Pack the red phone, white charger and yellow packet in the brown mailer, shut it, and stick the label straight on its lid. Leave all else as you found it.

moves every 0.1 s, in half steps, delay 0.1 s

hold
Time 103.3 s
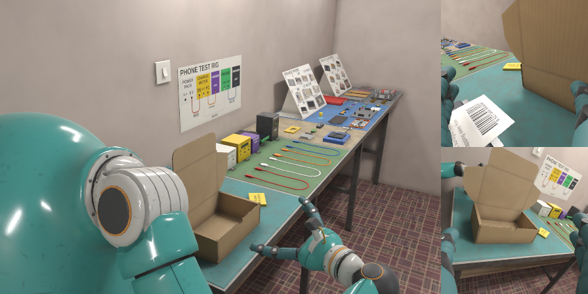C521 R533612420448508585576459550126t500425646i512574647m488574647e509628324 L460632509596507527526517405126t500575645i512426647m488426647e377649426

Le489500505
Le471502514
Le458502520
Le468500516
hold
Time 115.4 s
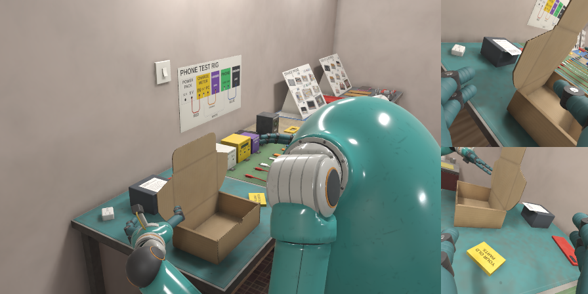C521 R549621549415509448449461576126t500425646i512574647m488574647e644634524 L461622445491517598594468514090t500554645i512447647m488447647e526647358

R501536502e496542498 L500534500e488518460
R500530500502500503500e497542499 L500530500502500503500e485516462
R500522500e497542502 L500522500e480514463
R500510500501500504500e498534504 L500508500502500503500e477506465
R498498501e498514504 L499494503e486496478
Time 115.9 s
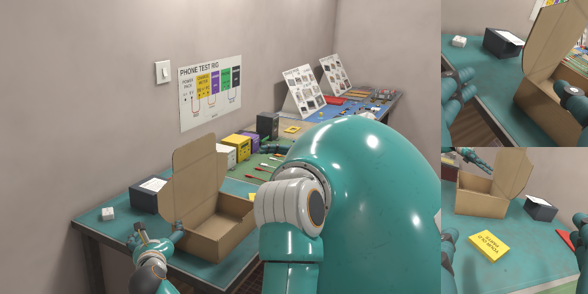C521 R549631549415508448449459576126t500425646i512574647m488574647e643646524 L461633445491516598594470514090t500554645i512447647m488447647e522652346

Re497502499 Le497494492
R500502500 L500502500
hold
Rt500501500i500499500m500499500
R488498503506500494500t500509500i500491500m500491500
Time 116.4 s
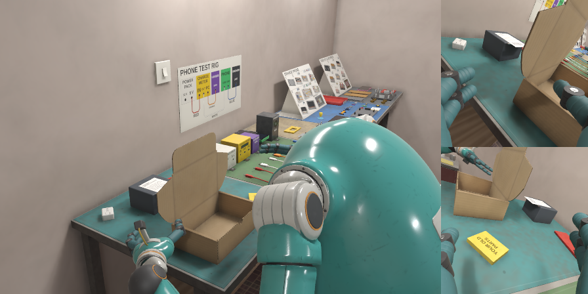C521 R549631549415507448450459576126t500425646i512574647m488574647e643648524 L461632445491515598595471513090t500554645i512447647m488447647e520651343

R468494506512498490500t500512500i500488500m500488500
R442488514521496481500t500511500i500489500m500489500
R416482521531496470500t500508499i500490499m500490499
R397480524536496464500t500507500i500489500m500489500
R389484527539496460500t500506500i500490500m500490500
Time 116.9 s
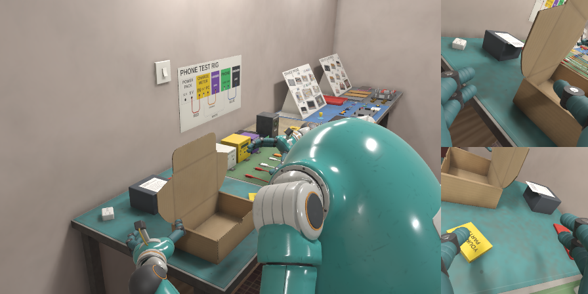C521 R537629552419528448441455568104t500438646i512560647m488560647e638641540 L461632445491515598595471513090t500554645i512447647m488447647e520651343

R393488529534500461500t500506500i500495500m500495500
R403494530526504464500t500507500i500497500m500497500
R408500531520504465500t500502501i500495500m500495500
R413506535516508466500t500499500i500499500m500499500
R414512540515512464500t500499500i500499500m500499500e374466534
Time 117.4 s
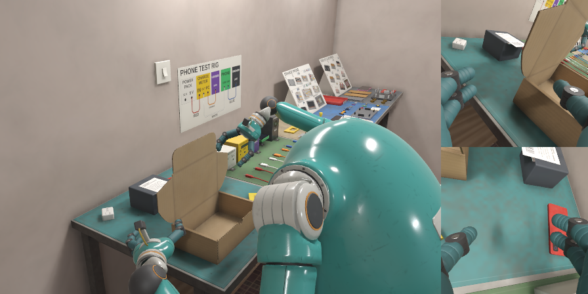C521 R506628561439569462424464555085t500447646i512549647m488549647e613616570 L461632445491515598595471513090t500554645i512447647m488447647e520651343

R409518540512514464500t500509500i500494500m500494500e356488517
R403526542510516460500t500503500i500501500m500501500e346482505
R402528540512518456500
R401528536517520453500t500498499
R407524525522518453500e338442457
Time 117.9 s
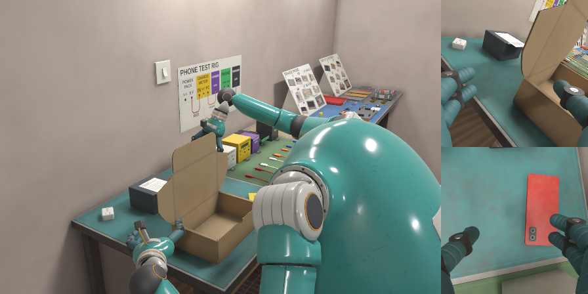C521 R482634574466591477424487563082t500449646i512549647m488549647e574607574 L461632445491515598595471513090t500554645i512447647m488447647e520651343

R417516511527514456500e350436442
R431508504528510463500
R453506497523506473500
R473504496516504485500
R489502498
